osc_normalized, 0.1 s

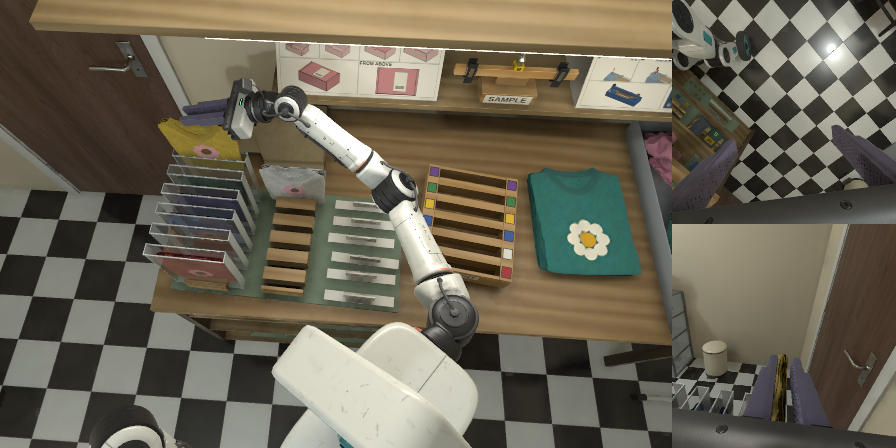R 784 -212 418, 78 56 -29, 59 -81 0, 18. L 259 529 332, 8 -6 -100, -7 100 -6, 128. Base. Camera 109 22 1253, 26 -29 -92, -74 -67 -1

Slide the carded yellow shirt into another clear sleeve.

[0.000, 0.004, -0.154, 0.000, 0.000, 0.000, 1.00, 0.000, 0.000, 0.000, 0.000, 0.000, 0.000, -1.00, 0.000, 0.000, 0.000]
